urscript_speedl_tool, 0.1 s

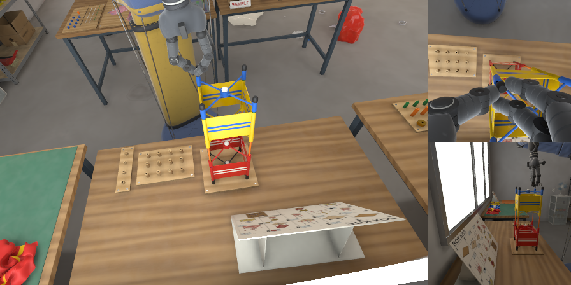R -77 390 560, 11 99 8, 99 -12 12, 0, tips 0 -11 176, 15 16 178, -15 1 174. Base. Camera 869, -5 80 60, 100 7 0

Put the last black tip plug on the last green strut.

speedl(in_tool([-0.001, -0.009, 0.017, -0.03, -0.01, 0.00]), a=5)
rq_move(255)
set_thumb([0.000, 0.000, 0.000])
set_index([0.000, 0.000, 0.000])
set_middle([0.000, 0.000, 0.000])
set_base([0.000, 0.000, 0.00])
